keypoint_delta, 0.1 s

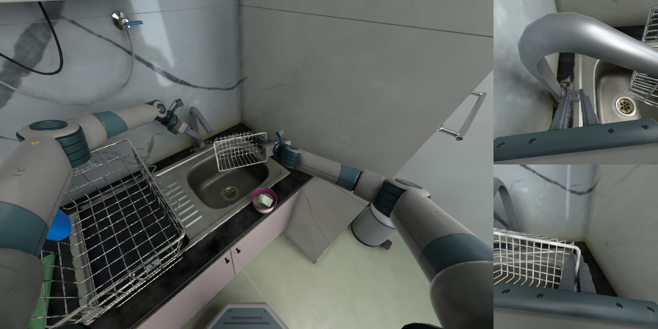R 66 555 718, -43 29 85, 90 5 43, 5. L -257 565 747, 40 80 44, 75 -1 -67, 18. Base. Head 0 46. Camera 1530, 0 72 69, 100 0 0

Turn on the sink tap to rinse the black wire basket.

R468527509504450512495449507 L511524514499500502499499502 B500500500 E499500
